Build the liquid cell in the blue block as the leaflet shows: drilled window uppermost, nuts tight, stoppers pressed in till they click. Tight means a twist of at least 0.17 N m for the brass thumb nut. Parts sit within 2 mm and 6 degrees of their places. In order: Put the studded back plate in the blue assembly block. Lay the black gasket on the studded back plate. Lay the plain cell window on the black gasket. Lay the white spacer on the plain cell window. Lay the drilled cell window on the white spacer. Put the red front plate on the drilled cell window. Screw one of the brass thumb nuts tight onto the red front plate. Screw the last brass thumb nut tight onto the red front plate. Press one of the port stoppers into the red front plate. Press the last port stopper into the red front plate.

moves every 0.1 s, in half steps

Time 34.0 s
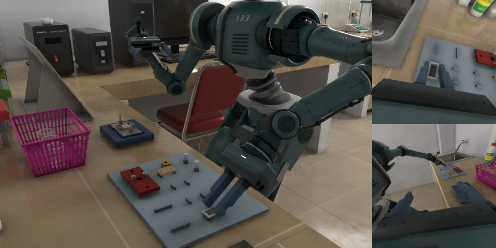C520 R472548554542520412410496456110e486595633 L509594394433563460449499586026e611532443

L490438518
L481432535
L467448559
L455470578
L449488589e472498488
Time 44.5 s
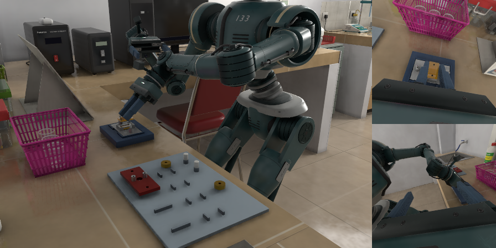C520 R472548554542520412410496456110e486595633 L450585500436567462449499586025e529539459

L500512500
L497524500
L497524500
L500518500
L500512500
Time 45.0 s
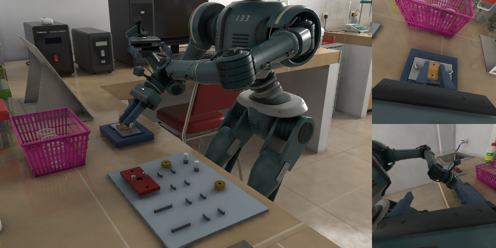C520 R472548554542520412410496456110e486595633 L450590500436567462449499586025e529541459

L500504500
hold
hold
L500502500499500499510
hold
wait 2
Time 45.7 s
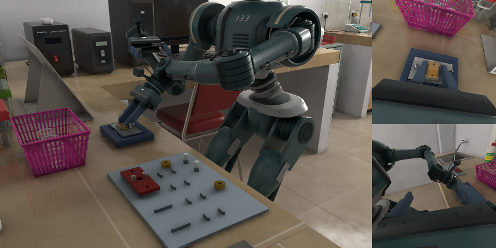C520 R472548554542520412410496456110e486595633 L450590500436567462449500586035e529542460

hold
hold
L500480497
L503460492501500501497
L511456468e525466471
L519462438e544470459
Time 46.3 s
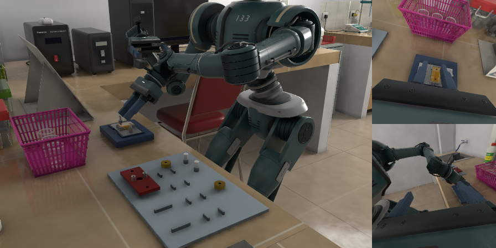C520 R472548554542520412410496456110e486595633 L452583494436567462449499586032e531537456

L525478416499500501500e564480448
L531492405499500501496
L531498402499500501500
L531498402498500504500
L533500400
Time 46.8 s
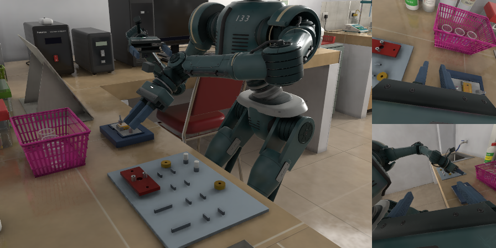C520 R472548554542520412410496456110e486595633 L460580468434564461449499586028e553535443

L532500403499500501496e583492471
L531500402499500501500e578490478
L530500400499500501497e577490482
L531502402500500503500e570494489
L530500403498500504500e562494493
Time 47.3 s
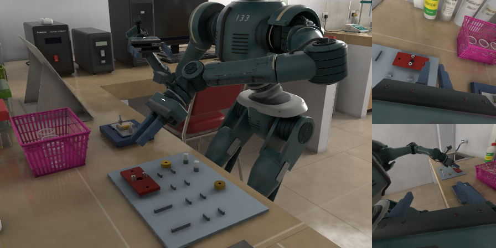C520 R472548554542520412410496456110e486595633 L469580440433563461449499586021e574533437

L529510412
L525522427499500501500
L515528452
L508530479499500501497
L502520493
